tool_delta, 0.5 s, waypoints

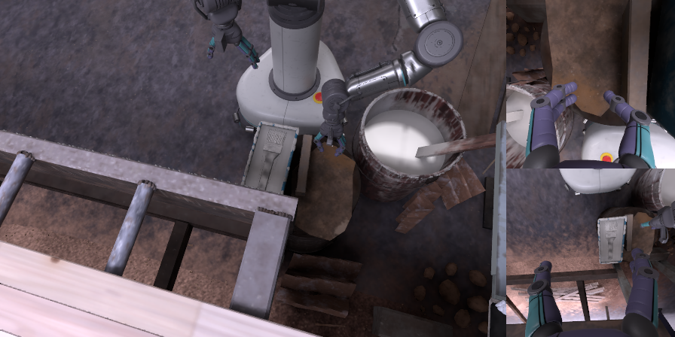R -97 567 462, 0 100 0, 97 0 -26, 83, tips 0 -50 96, 8 49 97, -8 49 97. L 121 851 374, 0 93 -37, -96 11 27, 29, tips 0 20 96, 8 -20 96, -8 -20 96. Camera 1320, -9 93 36, 100 10 0

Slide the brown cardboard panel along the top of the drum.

R500500500 L532473550511506504503t500502501i500498500m500499501
